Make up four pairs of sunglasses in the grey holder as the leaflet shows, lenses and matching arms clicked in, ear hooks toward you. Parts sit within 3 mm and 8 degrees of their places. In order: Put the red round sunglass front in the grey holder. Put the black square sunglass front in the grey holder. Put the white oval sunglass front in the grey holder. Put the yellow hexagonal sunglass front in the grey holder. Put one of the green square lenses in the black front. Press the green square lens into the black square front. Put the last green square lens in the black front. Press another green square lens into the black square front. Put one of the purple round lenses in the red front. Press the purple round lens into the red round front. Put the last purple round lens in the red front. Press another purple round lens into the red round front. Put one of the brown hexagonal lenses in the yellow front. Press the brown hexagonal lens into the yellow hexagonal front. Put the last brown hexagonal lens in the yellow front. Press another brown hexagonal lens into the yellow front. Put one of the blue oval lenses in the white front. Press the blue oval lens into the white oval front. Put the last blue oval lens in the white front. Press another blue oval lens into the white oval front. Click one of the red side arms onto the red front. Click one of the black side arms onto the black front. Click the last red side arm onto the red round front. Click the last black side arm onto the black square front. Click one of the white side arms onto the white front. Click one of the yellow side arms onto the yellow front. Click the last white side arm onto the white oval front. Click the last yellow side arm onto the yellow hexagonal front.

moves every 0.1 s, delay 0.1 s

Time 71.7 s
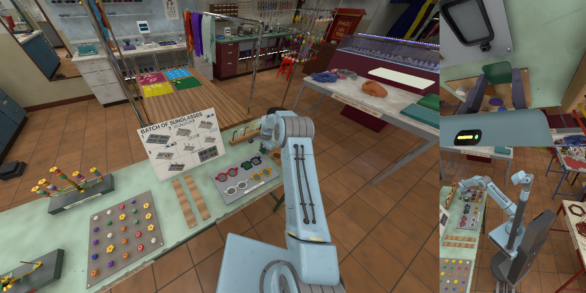C546 R562670404500600500452500588044e554570337 E515546

R476505476
R489502487
hold
hold
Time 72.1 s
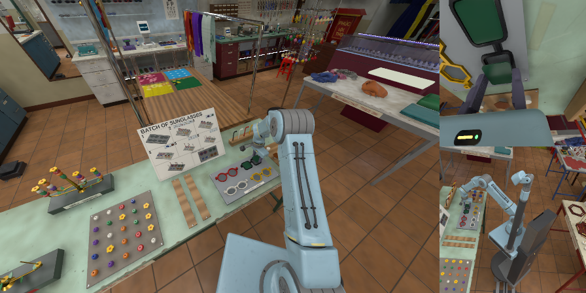C546 R553672395500600500452500588044e550566334 E515546

R500501501
hold
hold
hold
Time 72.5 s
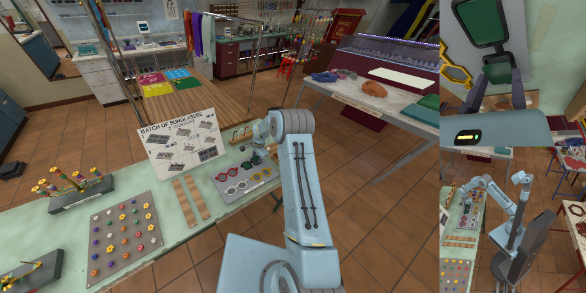C546 R553672395500600499452501588044e551566334 E515546

R500503500500499498500
R499505500501499497500
R499508500
R500508500501500499500
R500507500500499499500
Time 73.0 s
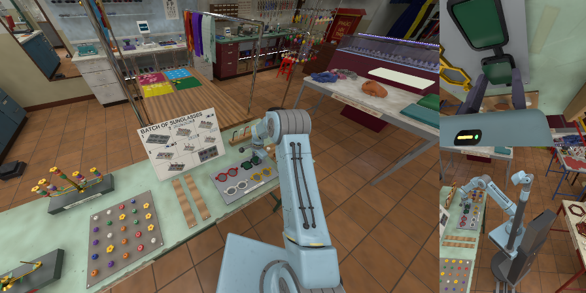C546 R553674395503600500451501587044e549568335 E515546

R499505500
hold
hold
R500502500500500500510
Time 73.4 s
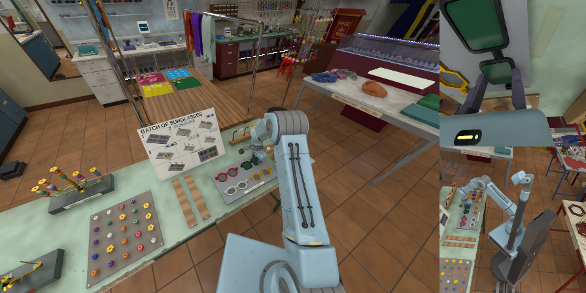C546 R553676395504600500450502587044e548568336 E515546

R500502500500500500504
hold
hold
R500500500
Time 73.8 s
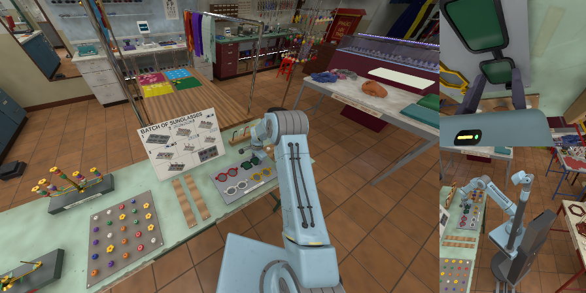C546 R553676395504600500450502587048e548568336 E515546

R501497499
R503495496
R506494490500500502500
R508497487500500503492
R507502488
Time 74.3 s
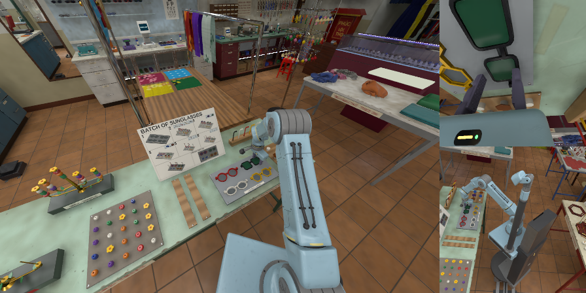C546 R554674392502600500450501587048e550566334 E515546

R504506492499500501500
R502507497
R501506499
R500503500
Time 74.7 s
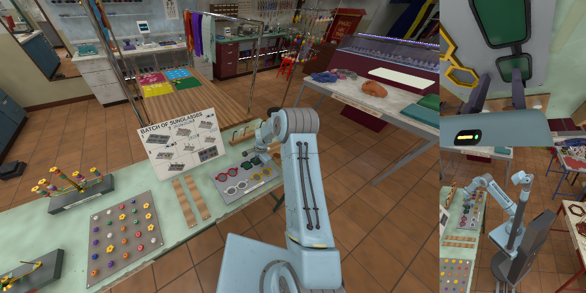C546 R556676389500600499450501587040e552565334 E515546

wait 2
R500506500
R500509500
R500512500
R500515500
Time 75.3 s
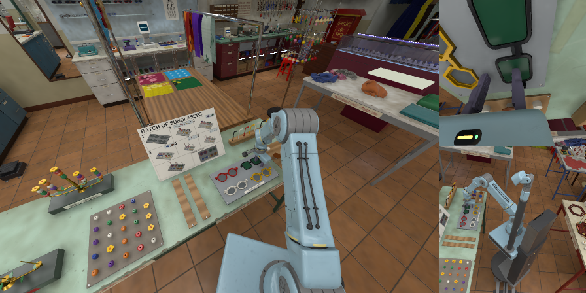C546 R556676389500600500450500587040e553565334 E515546

hold
hold
R500507500
R501500500
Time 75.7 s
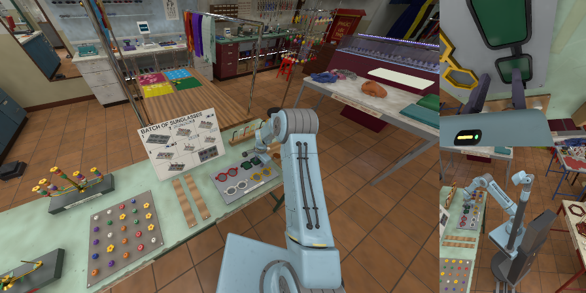C546 R556676390500600500450500587040e553565334 E515546

R506490503500500500500
R514480507
R529481515500501500500
R543489522500501500513
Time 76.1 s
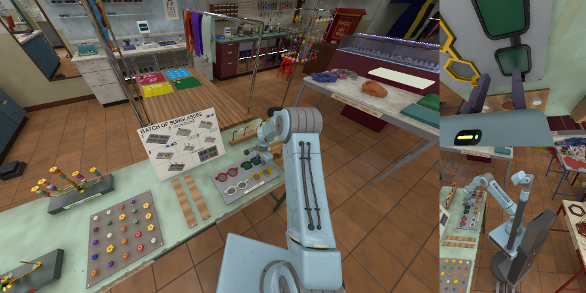C546 R561671391500600500450500587040e556564333 E515546

R551495526
R552495526
R553495527500501500500
R552495527
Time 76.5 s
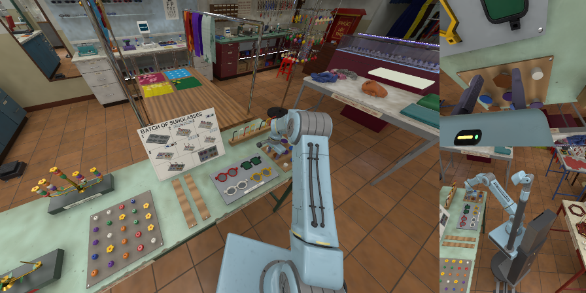C546 R582668402500600500451500587053e569573336 E515546

R546495523
R535496517
R520498510
R508500504
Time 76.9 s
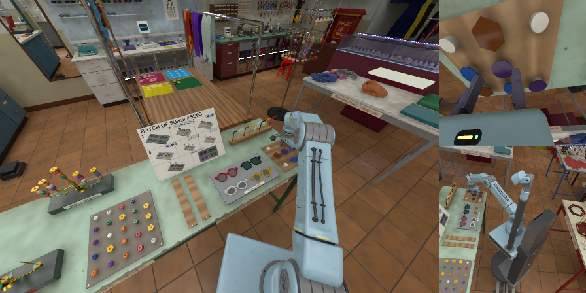C546 R600666411500600500452500588053e577584339 E515546

hold
hold
hold
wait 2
R500506501
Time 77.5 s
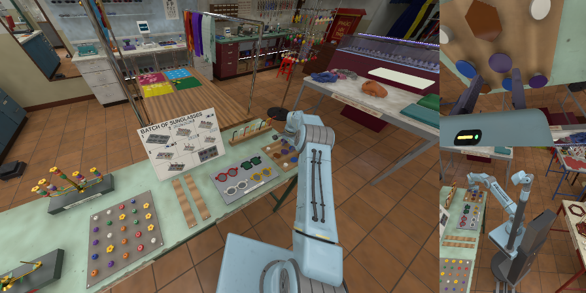C546 R601666411500600500452500588053e578584339 E515546

R500512501
R500516501500501500500
R500516500
R500512500
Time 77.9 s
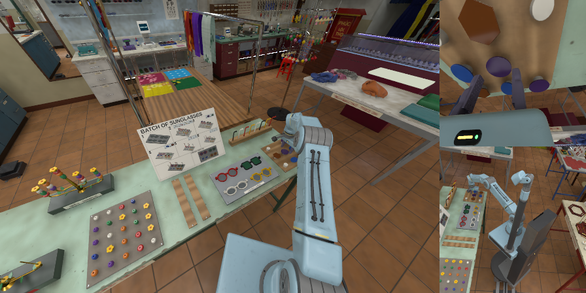C546 R601671412500600500452500588053e578588340 E515546

R500508500
hold
hold
hold
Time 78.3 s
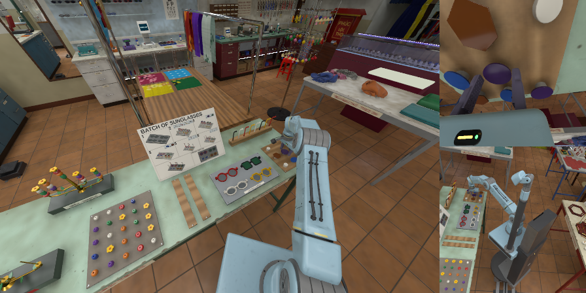C546 R601674412500600500452500588053e578589341 E515546

R500500500500500500491
hold
hold
R500500500500500500496
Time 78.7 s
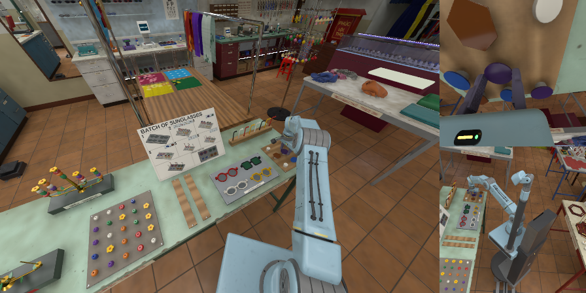C546 R601674412500600500452500588046e578589341 E515546

hold
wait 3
R500495500
R498489499
R491484495
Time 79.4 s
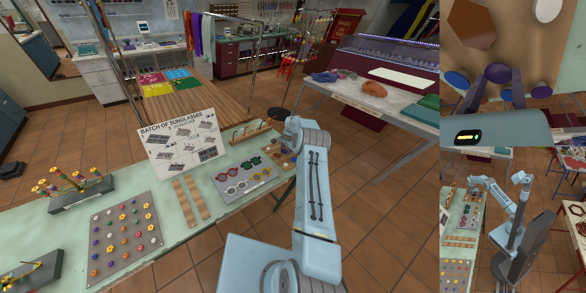C546 R601673411500600500452500588046e578588340 E515546

R480483491
R463489484
R449498477
R442502474
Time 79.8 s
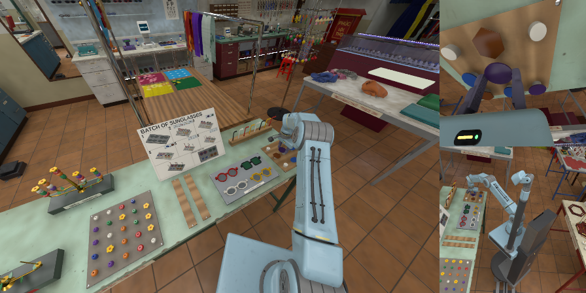C546 R589667406500600500452500588046e569574337 E515546

R441503473
R442503473499500500500
R442503473e469481491
R442503474e468483490
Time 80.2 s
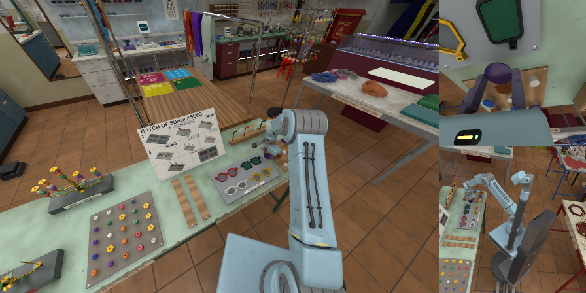C546 R564669395500600500453500588046e555563333 E515546

R441503474e465486490
R442503474e464489490
R442503473e464490489
R442503473e464493489
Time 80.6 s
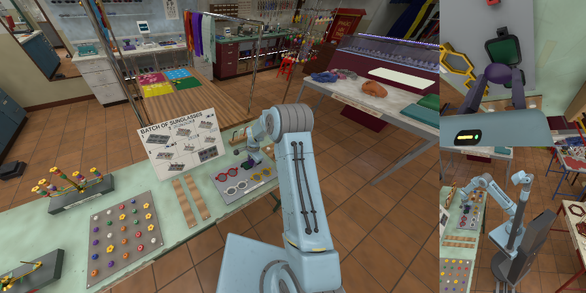C546 R538670383500600500453500588046e539558328 E515546

R440503473499500500500
R441503473
R444503474
R455502479
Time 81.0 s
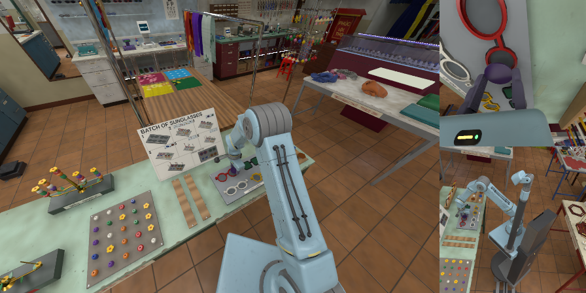C546 R512672372501600499453501588046e522556322 E515546

R468502486
R484501493
hold
hold
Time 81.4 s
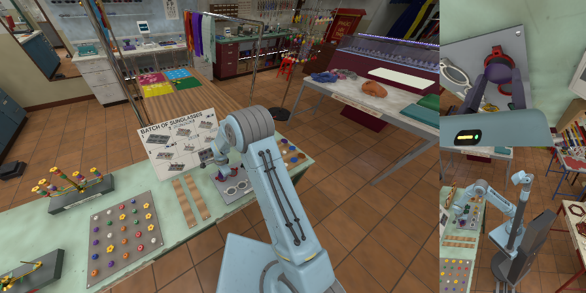C546 R501672367501600499453501588046e516556320 E515546

hold
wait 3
R500502500
R501504500
R501507501
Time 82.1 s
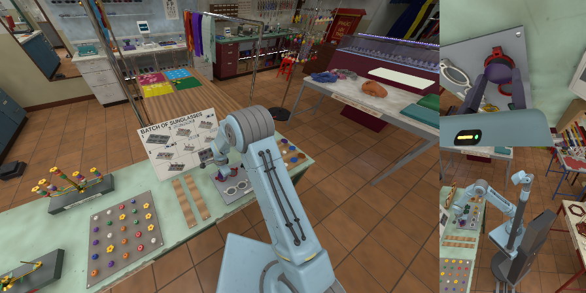C546 R501673367500600499453501588046e516557320 E515546

R501508500501500501500
R500507500
R501504500
R500502500
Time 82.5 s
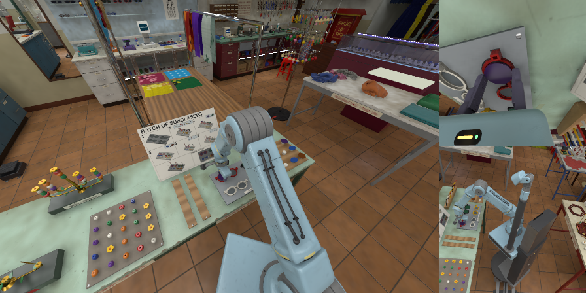C546 R501676367500600500453500588046e517558321 E515546

hold
hold
R500501500500500500510
R500501500500500500505
hold
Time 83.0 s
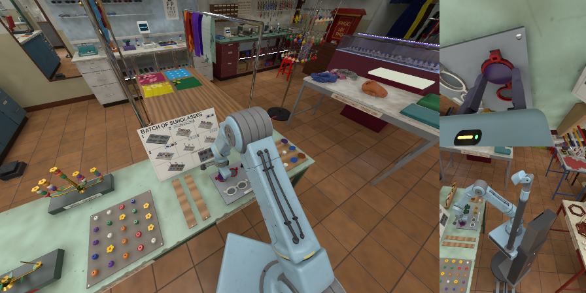C546 R501676367500600500452500588047e516558321 E515546

hold
R501499499
R501496498
R503495495
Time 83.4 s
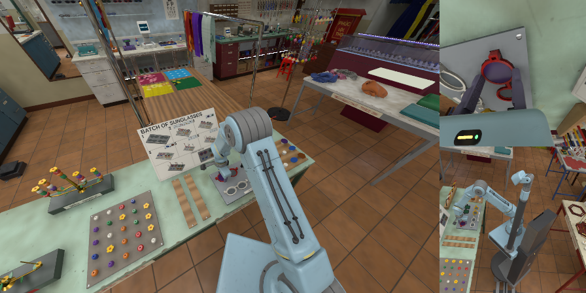C546 R501676366500600499452500588051e517558321 E515546

R506495489
R507498487500500500489
R506502488
R504506492
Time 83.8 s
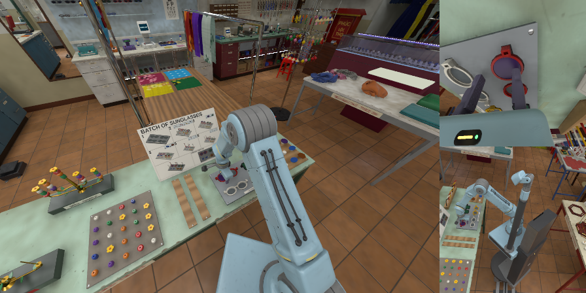C546 R503674363500600500452500588048e518555319 E515546

R502507496
R500506499
hold
hold
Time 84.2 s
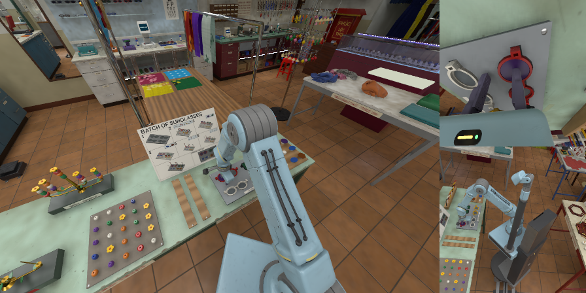C546 R504676361500600500453500588040e518556320 E515546

R500506500
R500509500
R500512500
R500514500
R500514500
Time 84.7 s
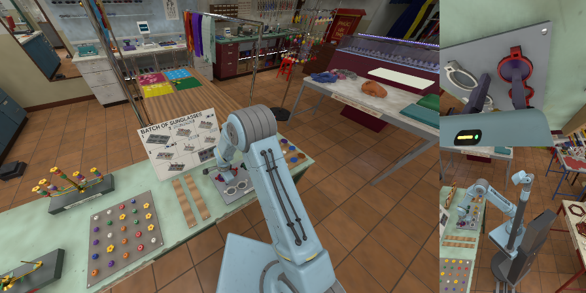C546 R504677361500600500453500588040e518556320 E515546

hold
hold
R500507500
R501499501499499499500
R506489505500497499500
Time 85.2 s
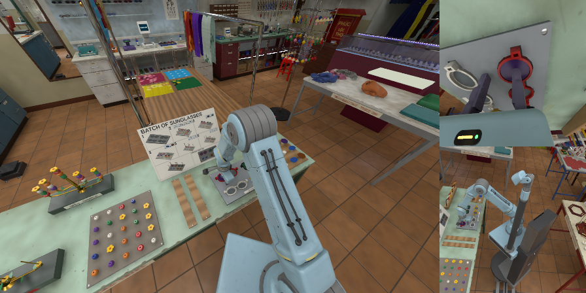C546 R504676361500600500452500588040e518556320 E515546

R515481510502493499500
R531484520504487499500
R544492529505481499513
R551497534505478499500
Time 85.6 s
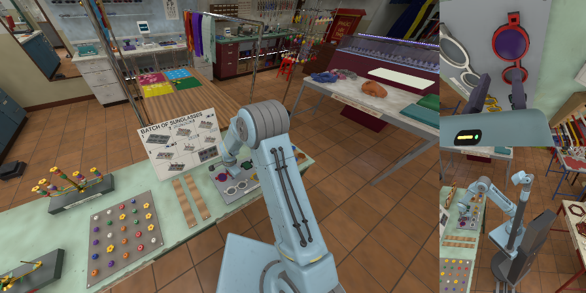C546 R517670369501600505437497577042e528552320 E515546

R552498534505478498500
R552498534506478498500
R552498534506478498500
R551497533506478498500
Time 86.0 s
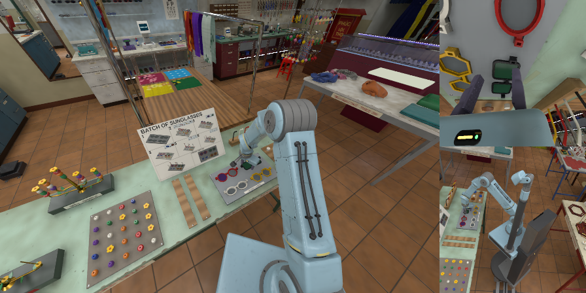C546 R537670381501599512417494555053e542554325 E515546

R551497534506477498500
R551498533505478498500
R552498534506478499500
R551498534506478499500
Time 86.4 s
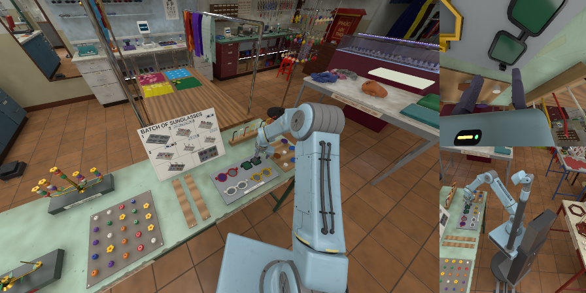C546 R562668398497598520402493519053e568561329 E515546

R553497534506477498500
R550497533506478498500
R551498533506478498500
R551498533506478499500
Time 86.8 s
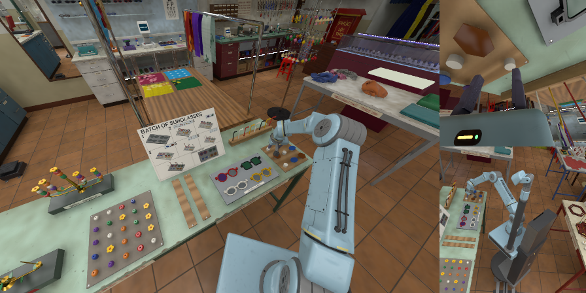C546 R582667410492596526401495489053e584570330 E515546

R550498533506478499500
R544498529505481498500
R536499524504484498500
R522499516503489499500
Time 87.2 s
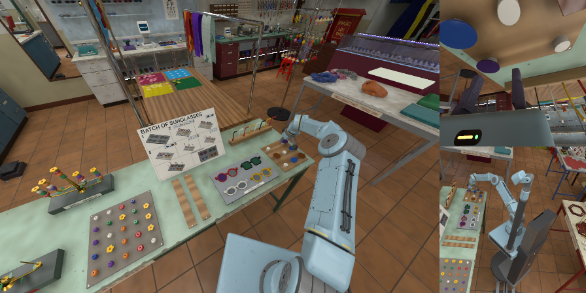C546 R602666423486595529409499459053e598588332 E515546

R511500508502495500500
R502500503
R500500501500500500500
hold
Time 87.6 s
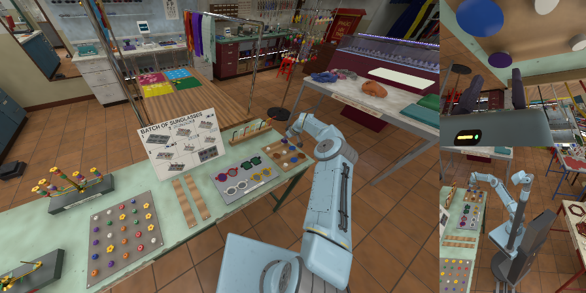C546 R607666426484594530412500452053e599596334 E515546

hold
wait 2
R498505501
R497511503
R496515504
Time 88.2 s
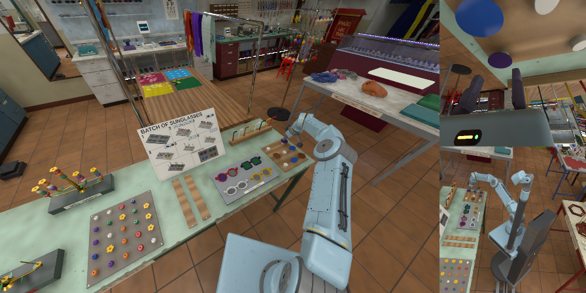C546 R606668427484594530412500452053e599598335 E515546

R497515504
R498512503
R499509502
R499503502
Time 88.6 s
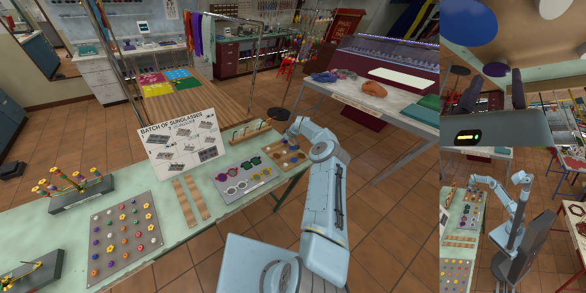C546 R605674428484594530412500452053e597602336 E515546

hold
hold
hold
R500500500500500500491
hold
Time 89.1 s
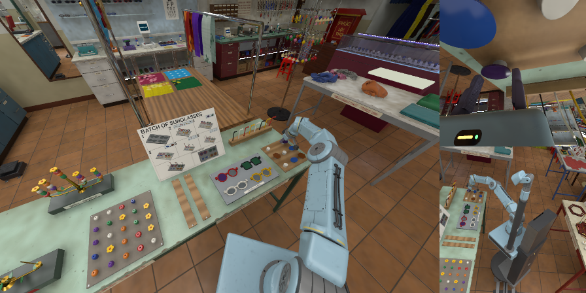C546 R605674429484594530412500452053e597603337 E515546

hold
hold
R500500500500500500496
hold
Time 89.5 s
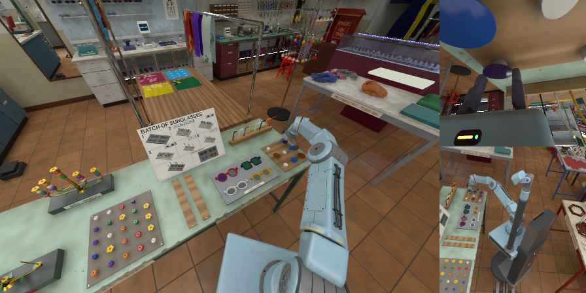C546 R605674429484594530412500452046e597603337 E515546

hold
R500496500
R499490499
R493484495500503500500
R485482491500508500500
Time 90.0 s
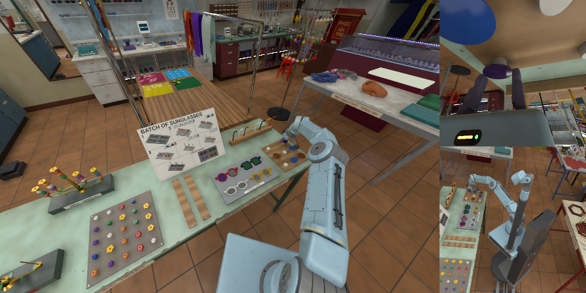C546 R604671428484594530412500453046e597598335 E515546

R476488486500513500500e498460489
R468496481500516500500
R462501478499518500500e475457494
R456502474499522500500e457455499
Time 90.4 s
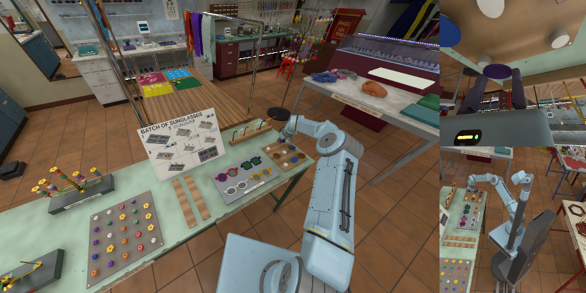C546 R593667422490594533404500472046e592580332 E515546

R452503472499524500500
R451503470500525500500
R450503469500526500500
R453503471499525500500
